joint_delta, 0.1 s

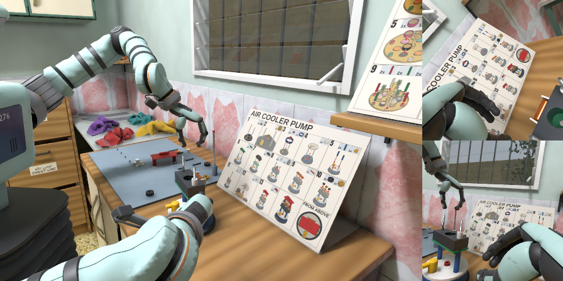R joints 54 40 -24 72 138 -79 -1, 568 -115 163, -30 69 -66, 65 65 39, 12, tips 13 27 105, 18 51 106, 4 52 105. L joints 126 60 -112 110 96 -71 111, 538 148 219, 0 -2 -100, -98 -19 0, 28, tips 12 -19 105, 18 -60 105, 4 -59 105. Torso joints 247. Base. Camera 647 -561 464, -7 95 -32, 100 7 -1

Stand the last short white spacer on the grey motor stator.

R500500500500500500500501t500499500i500500500m499499500 L503541462529498462578501t500500500i500501500m500500500 B500500500
